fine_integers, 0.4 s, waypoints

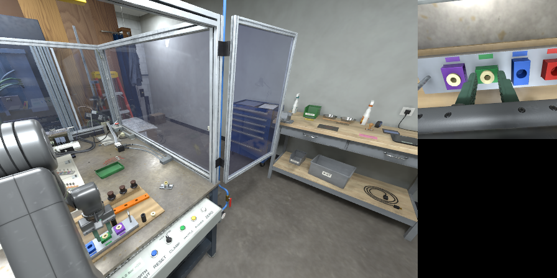R 514 -93 57, 0 0 -100, 0 100 0, 32. Base. Camera -106 -69 707, 61 -67 -42, -74 -67 0
51426,-9280,5684,-69,31404,-33,3247,0,0,0

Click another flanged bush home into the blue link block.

51270,-10119,9542,-67,31404,-32,3247,2,-13,-4
